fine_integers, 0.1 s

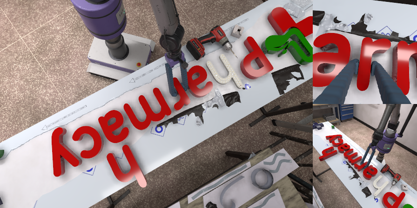R 621 -407 960, 23 -24 -94, -71 -70 0, 42. Camera 574 -728 2131, -5 17 -98, 96 27 0
62083,-40688,96019,27458,-11460,4710,4192

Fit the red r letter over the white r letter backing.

62105,-40643,96478,27459,-11453,4732,5173
